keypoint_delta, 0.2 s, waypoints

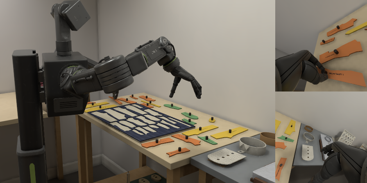R 174 310 1192, 0 100 0, 100 0 1, 81, tips 13 -10 103, 18 89 104, 3 90 105, -11 90 102, -24 88 86. L -145 551 2072, 0 100 1, -39 0 -92, 4, tips 12 -25 105, 13 -47 106, 5 -37 61, -8 -34 54, -18 -33 49. Base. Camera 1432, 0 24 97, 100 0 0

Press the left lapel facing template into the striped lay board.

R500500500t500500500 L518470478502501503498501495t500498500i501503500m500500500r500500500l500500501
